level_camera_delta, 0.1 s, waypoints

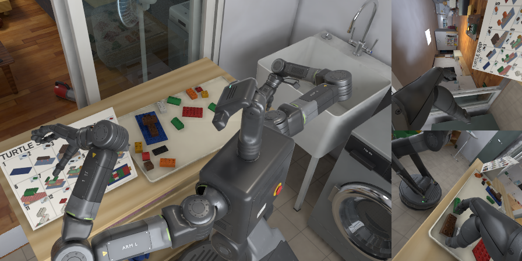R 349 1147 1243, 0 100 0, -73 0 -68, 73, tips 15 3 124, 24 90 125, 6 91 125, -10 40 66, -21 40 59. L -370 788 656, -71 62 -33, 52 15 -84, 96, tips 15 12 123, 21 -106 124, 4 -106 125, -13 -107 122, -28 -104 102. Base. Camera 1201, 3 72 70, 100 -4 0

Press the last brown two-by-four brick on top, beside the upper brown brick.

R500500500500500500500t500501500i500500500m500499500r500501500l499500500 L500500500500500500500 B500500500
